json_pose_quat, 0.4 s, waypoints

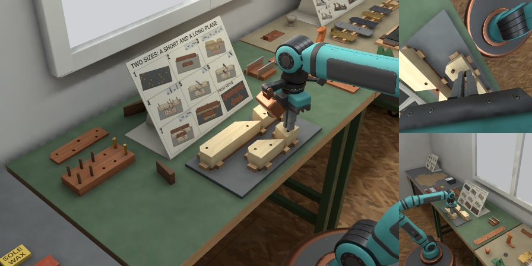R 319 -163 934, -3 0 -100, -65 76 1, 7. Base. Camera 340 978 1730, 17 -79 -60, -98 -20 -1
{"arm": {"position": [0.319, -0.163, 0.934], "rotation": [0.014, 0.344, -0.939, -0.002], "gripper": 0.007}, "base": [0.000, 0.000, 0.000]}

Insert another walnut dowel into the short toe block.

{"arm": {"position": [0.320, -0.163, 0.925], "gripper": 0.000}}
